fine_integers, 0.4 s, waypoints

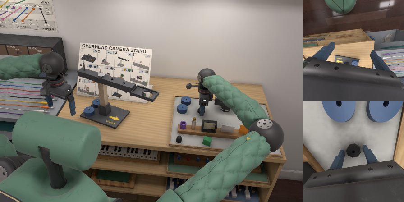R 928 -153 24, 0 0 -100, 95 33 0, 57. L 393 300 237, 0 0 -100, 0 100 0, 110. Base. Camera -276 -446 966, 72 36 -59, 45 -89 2
92804,-15316,2447,18218,25563,33,5689,39312,30031,23700,-1,-31395,9,11000,0,0,0

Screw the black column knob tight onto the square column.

92774,-15296,2496,18411,25420,-48,1689,39313,30036,23665,-2,-31399,-2,11000,4,-2,0
